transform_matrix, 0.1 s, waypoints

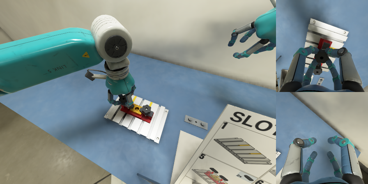R 432 -376 243, 49 -11 -86, -53 -83 -20, 43, tips 0 -28 123, 28 0 123, 0 28 123, -28 0 123. L 361 23 104, 0 0 -100, 85 53 0, 27, tips 0 19 122, 20 0 122, 0 -21 122, -20 0 122. Base. Head -6 52. Camera 151 -8 411, 61 -6 -79, -10 -99 0
right matrix: 0.692 -0.528 0.493 0.432 -0.552 -0.827 -0.111 -0.376 0.466 -0.195 -0.863 0.243; gripper: 0.043; thumb: 0.000 -0.028 0.123; index: 0.028 0.000 0.123; middle: 0.000 0.028 0.123; ring: -0.028 0.000 0.123
left matrix: -0.534 0.846 0.000 0.361 0.846 0.534 -0.004 0.023 -0.003 -0.002 -1.000 0.104; gripper: 0.027; thumb: 0.000 0.019 0.122; index: 0.020 0.000 0.122; middle: 0.000 -0.021 0.122; ring: -0.020 0.000 0.122
base: 0.000 0.000 0.000
head: -0.103 0.908

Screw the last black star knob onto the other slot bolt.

right matrix: 0.698 -0.531 0.481 0.432 -0.551 -0.827 -0.113 -0.375 0.458 -0.186 -0.869 0.244; thumb: 0.000 -0.027 0.122
left matrix: -0.555 0.832 0.006 0.364 0.831 0.556 -0.007 0.010 -0.009 0.001 -1.000 0.105; gripper: 0.012; thumb: 0.000 0.005 0.115; index: -0.002 0.000 0.111; middle: 0.000 0.001 0.111; ring: 0.001 0.000 0.111
head: -0.106 0.896
